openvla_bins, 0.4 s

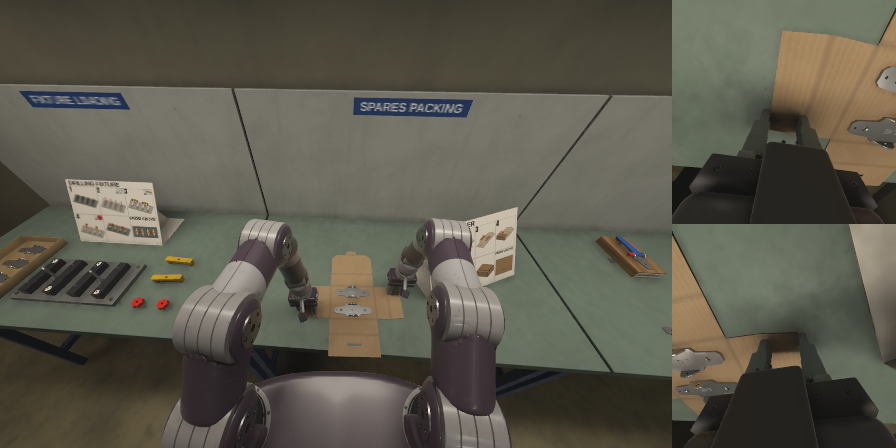R 237 269 902, -8 71 69, 100 8 4, 40. L -106 324 847, 7 72 69, 100 -3 -7, 39. Base. Camera 1696, 0 -72 -70

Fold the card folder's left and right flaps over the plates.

127 127 127 128 128 128 108 129 126 126 128 128 128 105 128 128 128
